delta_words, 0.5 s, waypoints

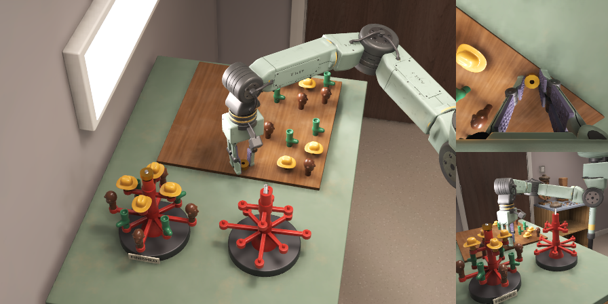R 15 1287 1241, 0 100 0, -92 0 -39, 26. Base. Camera 1320, -1 71 70, 100 2 0

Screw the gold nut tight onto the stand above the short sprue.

R right 9 up 85 near 47 ccw 28 close 26 B500500500
